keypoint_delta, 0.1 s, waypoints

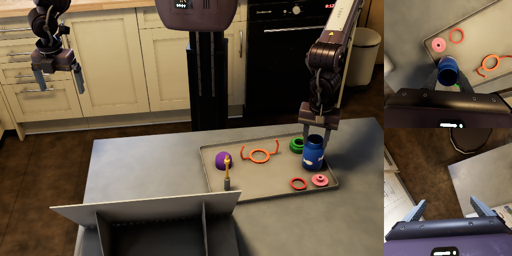R -421 692 1055, 0 100 0, 98 0 -18, 110. L 323 866 970, 0 100 0, -93 0 37, 47. Base. Camera 974, -3 63 77, 100 5 0

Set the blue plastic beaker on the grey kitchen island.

R500500500501500500501499500 L498466500509500496491500503 B500500500
